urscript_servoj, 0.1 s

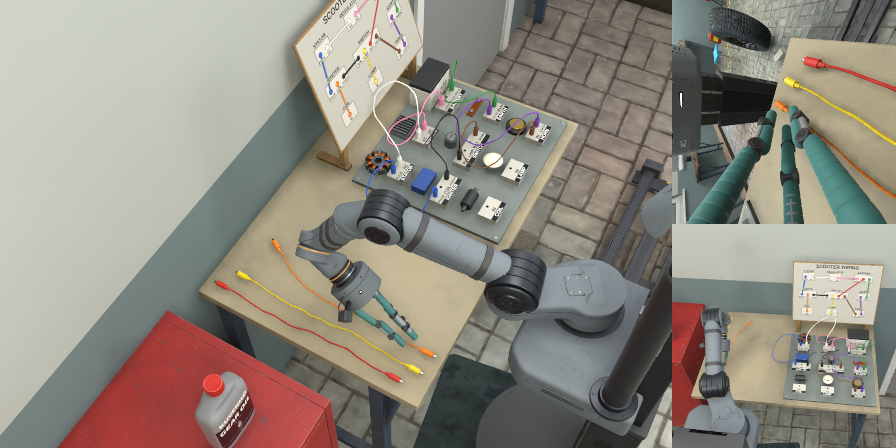R joints -32 20 61 86 -21 100 6, 383 174 32, -77 2 -64, 33 86 -38, 24. Torso joints 770. Base. Camera 2 911 1653, 34 -46 -82, -85 -52 -6
servoj([-0.5508, 0.3441, 1.0581, 1.4986, -0.3618, 1.7431, 0.1021])
rq_move(207)
set_torso([0.770])
set_base([0.000, 0.000, 0.0000])

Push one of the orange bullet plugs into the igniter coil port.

servoj([-0.5662, 0.3623, 1.0456, 1.5404, -0.3455, 1.7011, 0.1121])
set_base([0.000, 0.000, -0.0003])
